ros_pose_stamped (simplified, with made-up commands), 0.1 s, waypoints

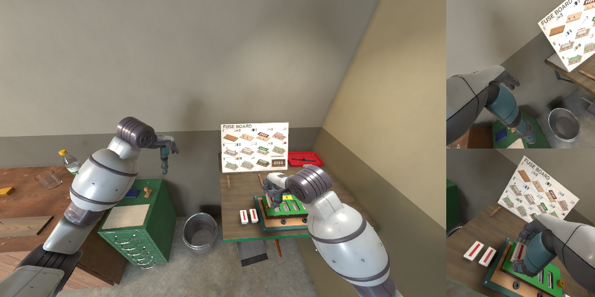R 532 -169 132, -2 1 -100, 99 14 -2, 49, tips 22 25 153, 33 94 154, 9 94 154. L 649 299 210, 0 0 -100, -100 0 0, 119, tips 21 13 152, 30 -130 154, 6 -130 154. Base. Camera 140 7 683, 79 6 -61, 8 -100 0
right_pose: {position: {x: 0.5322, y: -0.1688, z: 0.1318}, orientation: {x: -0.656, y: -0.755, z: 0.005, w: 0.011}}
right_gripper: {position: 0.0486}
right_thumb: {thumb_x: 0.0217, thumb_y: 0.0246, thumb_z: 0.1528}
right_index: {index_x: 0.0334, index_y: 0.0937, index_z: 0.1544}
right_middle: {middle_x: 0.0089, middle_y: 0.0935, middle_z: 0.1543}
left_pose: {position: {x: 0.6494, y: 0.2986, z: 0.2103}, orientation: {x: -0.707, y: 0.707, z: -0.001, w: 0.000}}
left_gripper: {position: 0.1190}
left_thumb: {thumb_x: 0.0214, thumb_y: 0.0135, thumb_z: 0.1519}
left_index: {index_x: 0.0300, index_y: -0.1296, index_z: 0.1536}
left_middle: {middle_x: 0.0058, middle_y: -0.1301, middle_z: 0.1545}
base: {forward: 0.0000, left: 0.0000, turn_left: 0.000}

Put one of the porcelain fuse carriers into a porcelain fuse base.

right_pose: {position: {x: 0.5412, y: -0.2063, z: 0.1018}, orientation: {x: -0.657, y: -0.754, z: 0.006, w: 0.009}}
right_gripper: {position: 0.0348}
right_thumb: {thumb_x: 0.0244, thumb_y: 0.0588, thumb_z: 0.1431}
right_index: {index_x: 0.0317, index_y: 0.0747, index_z: 0.1504}
right_middle: {middle_x: 0.0082, middle_y: 0.0747, middle_z: 0.1484}
left_pose: {position: {x: 0.6489, y: 0.2992, z: 0.2108}, orientation: {x: -0.707, y: 0.707, z: 0.000, w: 0.000}}
base: {forward: 0.0000, left: -0.0003, turn_left: -0.001}
